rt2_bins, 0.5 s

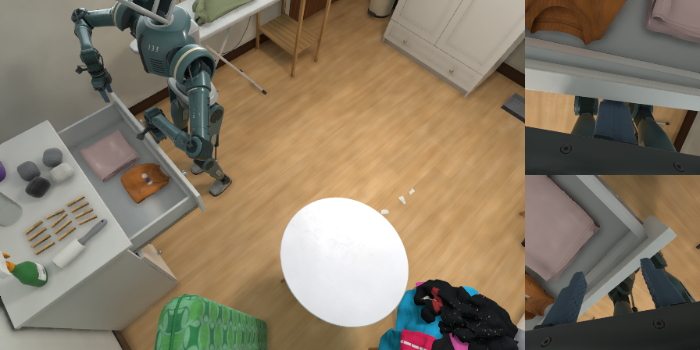R 322 -194 993, 10 8 -99, -59 -80 -12, 65. L 286 126 903, 12 -16 -98, -6 -99 15, 0. Base. Camera 510 1066 2134, -34 -33 -88, -73 69 2

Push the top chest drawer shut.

0 128 128 128 128 128 128 105 154 127 124 123 119 127 255 128 128 128
